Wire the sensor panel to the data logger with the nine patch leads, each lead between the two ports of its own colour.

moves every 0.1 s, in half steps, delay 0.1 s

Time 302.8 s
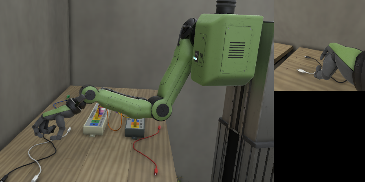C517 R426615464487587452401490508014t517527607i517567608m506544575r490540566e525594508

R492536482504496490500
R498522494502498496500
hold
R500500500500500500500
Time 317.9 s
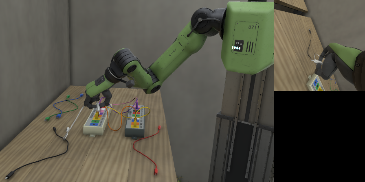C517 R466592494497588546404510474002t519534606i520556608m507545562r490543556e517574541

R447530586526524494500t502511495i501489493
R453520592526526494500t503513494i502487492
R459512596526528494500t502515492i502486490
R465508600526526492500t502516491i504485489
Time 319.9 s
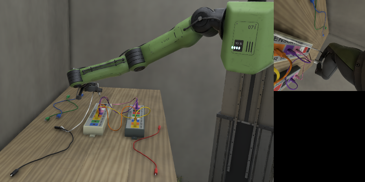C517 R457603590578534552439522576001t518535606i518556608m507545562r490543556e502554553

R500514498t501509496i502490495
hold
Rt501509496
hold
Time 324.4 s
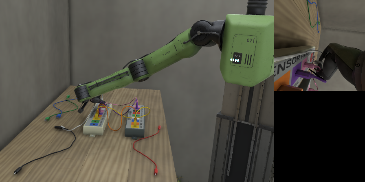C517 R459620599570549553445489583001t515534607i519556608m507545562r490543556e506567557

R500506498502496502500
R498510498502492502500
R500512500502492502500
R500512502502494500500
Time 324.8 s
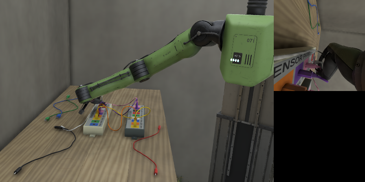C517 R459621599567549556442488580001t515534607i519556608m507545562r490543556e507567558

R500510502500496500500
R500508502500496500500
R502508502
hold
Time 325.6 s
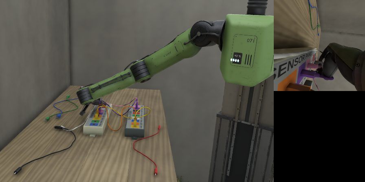C517 R459622599566550557441487580001t515534606i519556608m507545562r490543556e508568559

hold
hold
hold
R500496504
R500498506
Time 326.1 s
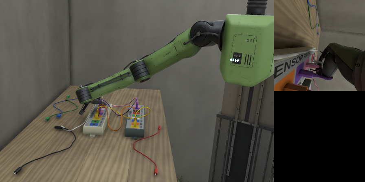C517 R459621599567549556442487580001t515534607i519556608m507545562r490543556e507568559

R500502504500500500500
R498506502500498500500
R498508502500496500500
R500508502500496500500
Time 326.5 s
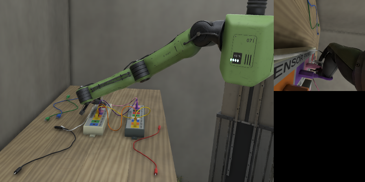C517 R459622599566549557441487580001t515534607i519556608m507545562r490543556e508568559

hold
hold
hold
R500508500500496498500
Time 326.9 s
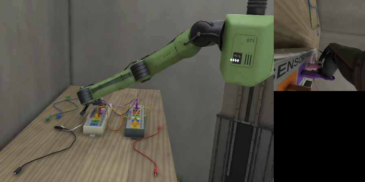C517 R459623599565549558440487579001t515534607i519556608m507545562r490543556e508568559

R500512500500494500500
R500510502500496500500
hold
hold
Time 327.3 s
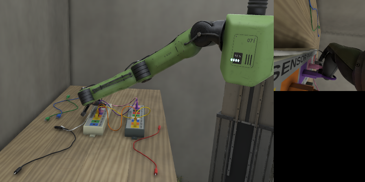C517 R458623599563550559438487577001t514534606i519556608m507545562r490543556e509568560

R502510500500498498500
R502512500500496498500
hold
hold
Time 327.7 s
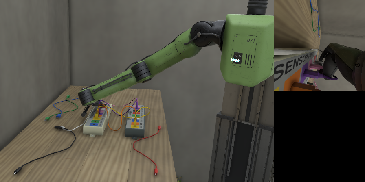C517 R458624599562550560436487576001t514535606i519556608m507545562r490543556e509569560

hold
R502504502t506518489i504484489m500500501r500500501
R502500502502500500500t505509496i502493495m500499505r500498504
Rt504499499i499505499m500497508r500498508
R502500502t504494501i499509500m500499507r500500507
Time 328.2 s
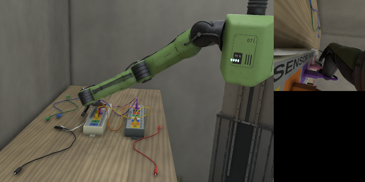C517 R458624599562550560436487576001t514534606i519556608m507544565r490542558e509569560

R502500502t504493501i498509500m500500506r500499506
R500496500500502498500t505494500m500501505
R486480490498506500500t506496500i500502500
R468458478492508500500t506498500
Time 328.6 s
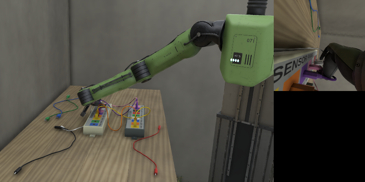C517 R457623598563551559437488577012t515528606i517566608m507543574r490540566e509568560

R454434468488512500500t505500500i500499500
R448422464484514502500t504502498
R464434472486512500500t501502499
R484460484490508498500t498502499
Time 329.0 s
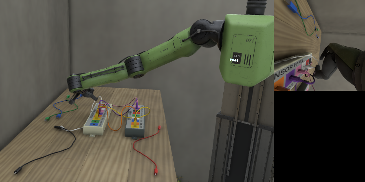C517 R448611592566557549444495583013t520527606i517565608m507544574r490540566e501562555

R496482496t497502500
hold
R500500500
hold
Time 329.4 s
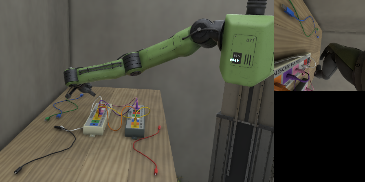C517 R447607591568558545446498584011t518529606i517565608m507544574r490540566e499559553

hold
Rt500498504i499504506
Rt500487514i497516515
Rt499472517i497531516
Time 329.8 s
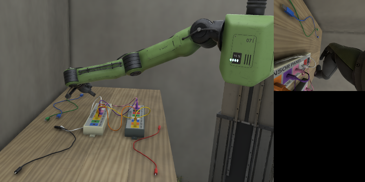C517 R447607590568558545446498584014t517527609i517568612m507544574r490540566e499559553

Rt501466512i499533508
Rt498473503
Ri501509499
hold
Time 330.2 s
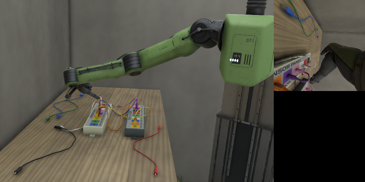C517 R447607590568558545446498584067t517491624i515604624m507544574r490540566e499559553

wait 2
Rt500509501i500491501
Rt500516501i500484501
Rt500515501i500485501
Rt500513500i500487500
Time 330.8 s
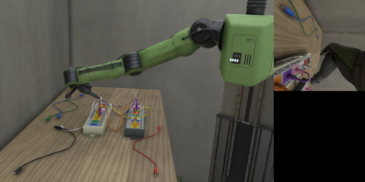C517 R447607590568558545446498584058t516497624i515596625m507544574r490540566e499559553

Rt500513500i500487500
Rt500514500i500488500
Rt500512500i500488500
Rt500509500i500488500
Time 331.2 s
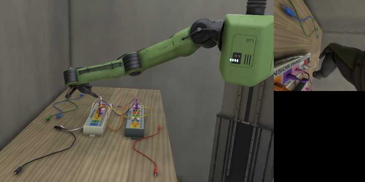C517 R447607590568558545446498584032t515514624i515579625m507544574r490540566e499559553

Rt499508500i500488500
Rt500509500i500495500
Rt500508500i500495500
Rt501510497i502489497m500500499r500500499
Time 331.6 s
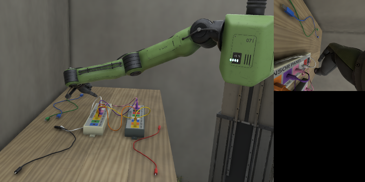C517 R447607590568558545446498584014t515525625i515565625m507544574r490540566e499559553

Rt500502500i500497500m499500500r500500501
Rt501511497i502489497m500500499r500500499
Rt502524490i504479490m500500497r500500497
Rt500501500i500499500m500499500r500501500
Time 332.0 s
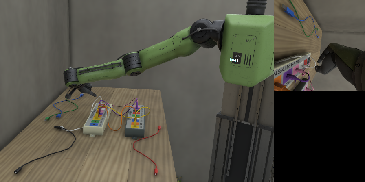C517 R447607590568558545446498584002t516533623i516558624m506544574r490540566e499559553

Rt499490503i498511504m500500501r500500501
R506508504500500498500r500500502
R512518510502500496500
R520528514504498494500
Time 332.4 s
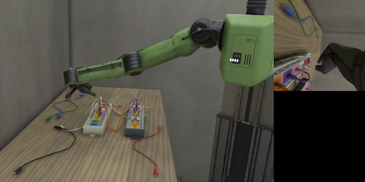C517 R447608591568557545446498584004t515533624i516560625m506544574r490540566e499559553

R526534516504498492500i500501500
R528536518504498492500
R526530516504498492500
R520524514502500494500
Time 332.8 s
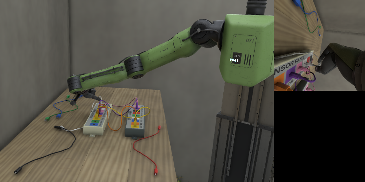C517 R452615594571552548445499583007t515531624i515562626m507544574r490540566e501563554

R514518510502500496500
R508508504
hold
hold
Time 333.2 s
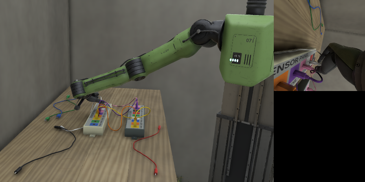C517 R456618597572549549444499583007t515531624i515562626m507544574r490540566e503565554

Rt500504500i501495500
Rt500505500
Rt500505500i501494500
Rt500504500i500494500
Rt500504500i500494500
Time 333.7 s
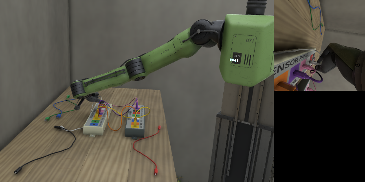C517 R456618597572549549444499583001t515535624i516557626m507544574r490540566e503565554

Rt500504500i501495499
Rt500503499i501495498
Rt501509497i502489496m500500498r500500498
Rt501514496i502485495m500500497r500500497
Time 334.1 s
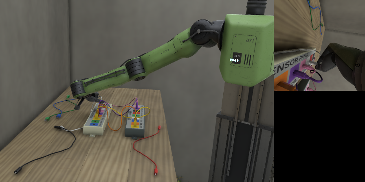C517 R456618597572549549444499583000t515536625i516554626m507544574r490540566e503565554

Rt501513496m500500497
Rm500500497r500500497
Rt501513496m500500497r500500497
Rm500500497
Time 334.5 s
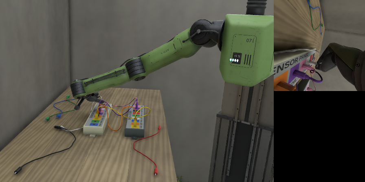C517 R456618597572549549444499583000t515537625i516553626m507544571r490540563e503565554

Rm500500497r500500497
hold
Rt501518494i503482493m500500497r500501497
R502506500500498500500t503530487i506470485m500501498r500501499
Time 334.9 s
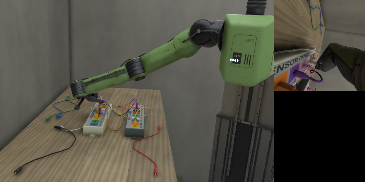C517 R456618597572549549444499583000t515537625i516553626m507544567r490540559e503565554

R502512498500496500500t505541477i508458473m500501498r500501499
R502518496498496500500i506458472m500501498r500501499
R502520498498496500500
R502524498498496500500t507539477r500501499
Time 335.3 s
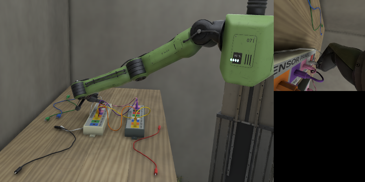C517 R456619597571549550443499582000t513539624i516553626m507545564r490542557e503565554

R502526496498494498500i510457472
R502524496498496498500
hold
hold
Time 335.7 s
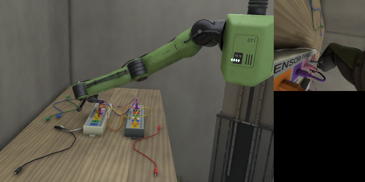C517 R456620596570549552441498581000t512542623i516556627m507545563r490543556e504566555

R500520494498498498500
R502522492
R502522494
R500522494496498498500
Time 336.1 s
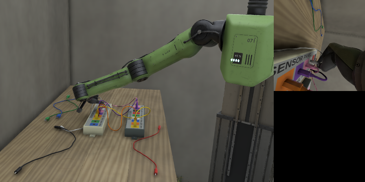C517 R456621596569549553440498580000t512543623i516556627m507545563r490543556e505566555

hold
hold
R500514498498502498500t508535480i510455472
R500508498t506524487i507466482m500500502r500500502
R500506498498502498500t504502498i502490495m500500506r500499505
